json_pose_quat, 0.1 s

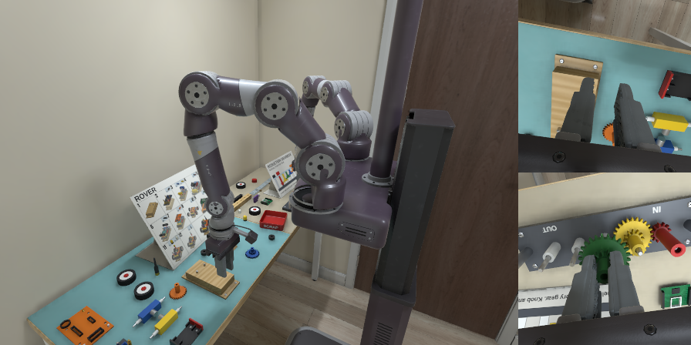R 337 -444 109, 0 0 -100, -1 100 0, 14. L 287 278 130, 0 0 -100, 0 100 0, 23. Base. Camera -106 752 684, 46 -80 -38, -87 -50 -1
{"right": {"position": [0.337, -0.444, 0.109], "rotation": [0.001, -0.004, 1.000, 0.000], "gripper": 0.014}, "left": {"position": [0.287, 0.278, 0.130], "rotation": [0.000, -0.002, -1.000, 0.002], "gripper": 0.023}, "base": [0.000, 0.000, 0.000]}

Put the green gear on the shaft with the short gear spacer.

{"right": {"position": [0.337, -0.443, 0.105], "gripper": 0.000}, "left": {"rotation": [0.001, -0.002, -1.000, 0.002]}}
